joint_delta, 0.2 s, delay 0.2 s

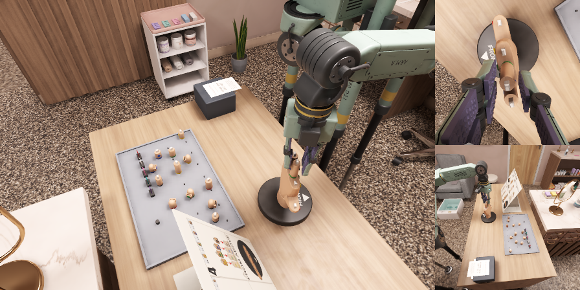R joints -109 107 71 109 67 101 124, 501 333 185, 0 -1 -100, 78 -63 1, 25. Torso joints 611. Base. Camera 815 594 658, -30 -61 -74, -88 47 -3

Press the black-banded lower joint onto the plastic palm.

R531534478467467519465500 B500500500
